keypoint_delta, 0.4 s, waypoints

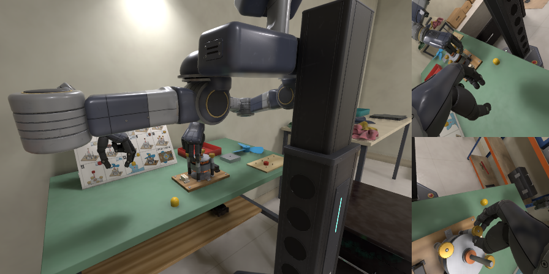R -38 275 716, -2 99 13, -30 11 -95, 16, tips 13 30 124, 24 62 125, 6 60 125, -10 40 62, -21 39 56. L -285 235 576, 0 100 0, -96 0 -28, 40, tips 15 -19 124, 24 -74 125, 7 -74 125, -10 -40 66, -22 -39 59. Base. Camera 388, 0 26 97, 100 2 0

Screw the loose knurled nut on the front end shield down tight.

R488500503531501467515498518t505519494i498491497m500492496r500500496l500500497 L500500500t500500500i500500500m500500500r500500500l500500500 B500500500
